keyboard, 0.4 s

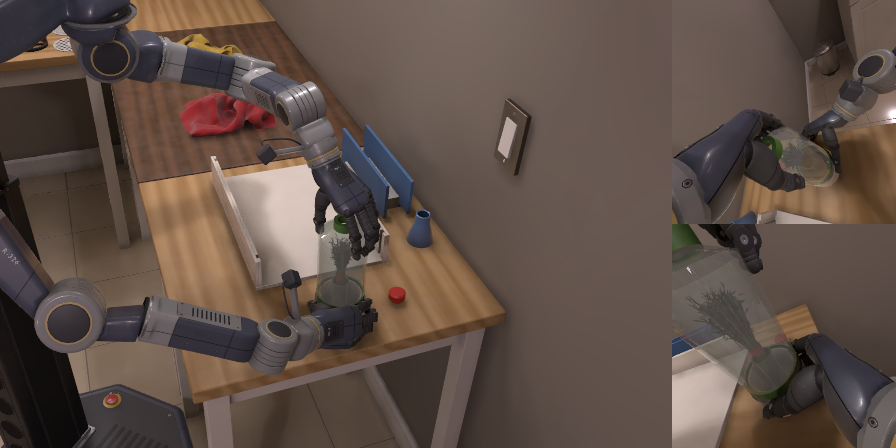R 41 900 930, -2 49 87, 100 0 2, 90, tips 15 -4 125, 21 103 125, 4 101 126, -12 98 122, -27 96 107. L 34 744 936, 1 100 1, -70 0 71, 80, tips 17 -2 125, 21 -95 126, 3 -98 125, -13 -95 122, -27 -94 107. Base. Camera 939, 2 61 80, 100 -4 0

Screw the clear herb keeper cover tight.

R> x15 L> w6 e40 x15 thumb -2 1 0 index 0 -1 0
